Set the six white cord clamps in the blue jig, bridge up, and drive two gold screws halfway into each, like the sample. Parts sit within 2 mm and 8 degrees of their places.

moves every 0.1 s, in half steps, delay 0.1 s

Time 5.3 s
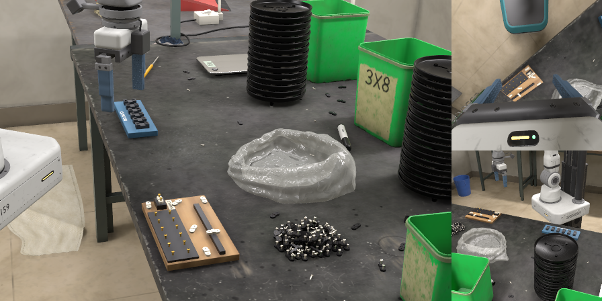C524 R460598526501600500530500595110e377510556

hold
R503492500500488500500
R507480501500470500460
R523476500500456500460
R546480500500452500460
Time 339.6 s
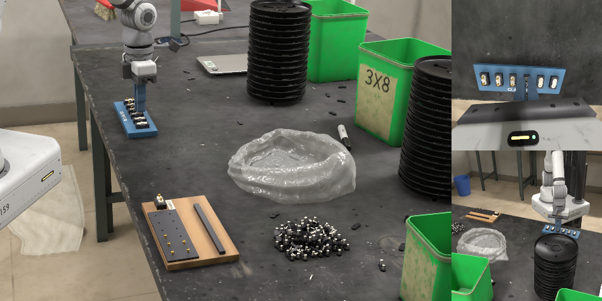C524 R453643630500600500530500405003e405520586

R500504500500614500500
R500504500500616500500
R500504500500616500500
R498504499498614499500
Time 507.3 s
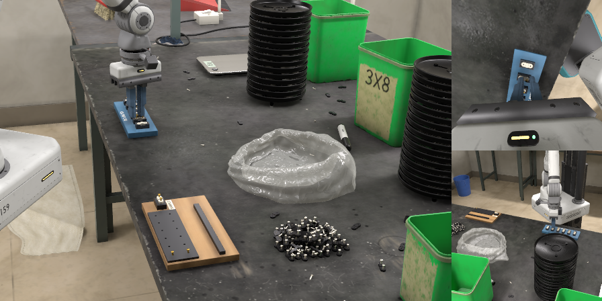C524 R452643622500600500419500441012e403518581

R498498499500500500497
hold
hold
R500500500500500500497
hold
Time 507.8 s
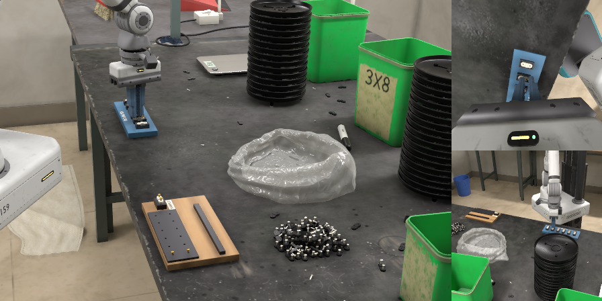C524 R452643622500600500419500441004e403517581

hold
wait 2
R500500500500500500496
R501500498
hold
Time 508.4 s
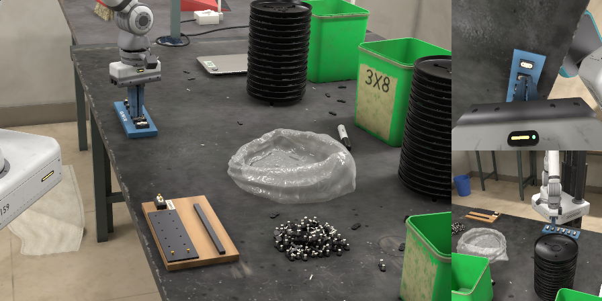C524 R452643621500600500419500441003e403517581

R501500498500500500509
hold
hold
R501500498500500500509
R501500498500500500509
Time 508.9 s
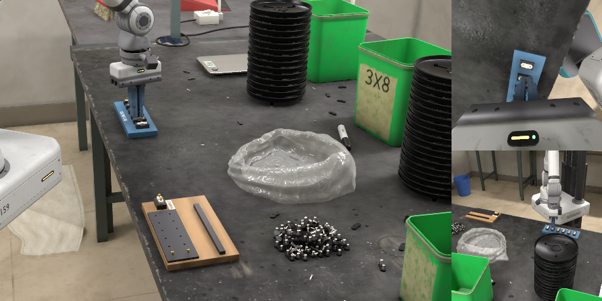C524 R452643621500600500419500441004e403517581

R500500500500500500509
R500498500500500500509
R500498500500500500509
R500500500
R500500500500500500509
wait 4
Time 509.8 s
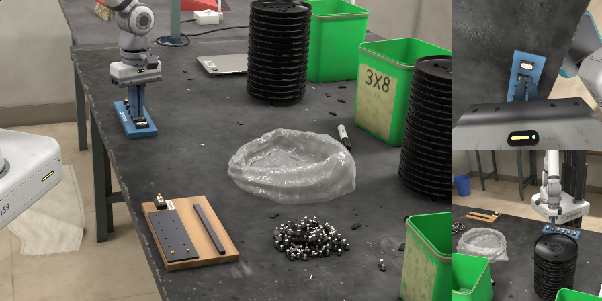C524 R453643621500600500419500441004e403517580

R501500498
hold
R501500498
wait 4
R501500498
R502500497
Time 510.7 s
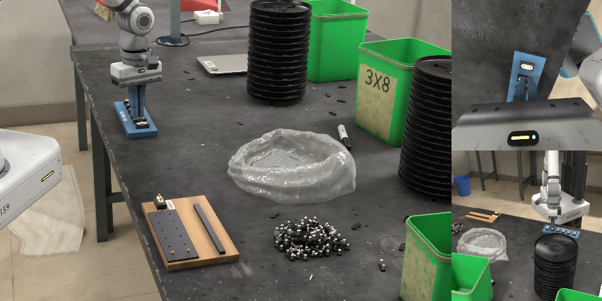C524 R453643621500600500419500441004e403517580

hold
hold
R500500503
hold
R500500503
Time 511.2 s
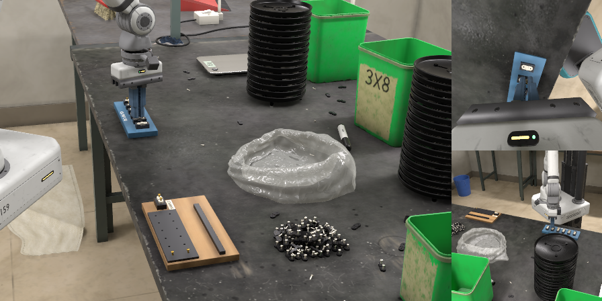C524 R453643621500600500419500441004e403518580

R499498502
R497498500
R496500499
R498500499
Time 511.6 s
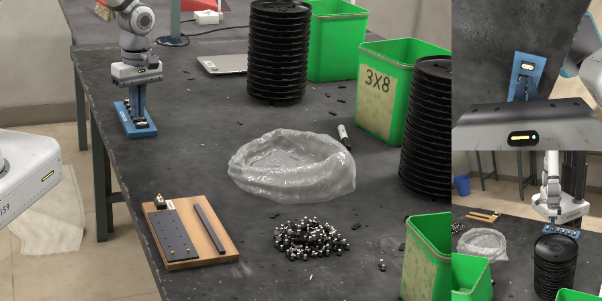C524 R453643621500600500419500441004e403517580

R500500497
R501500498
hold
R502500501
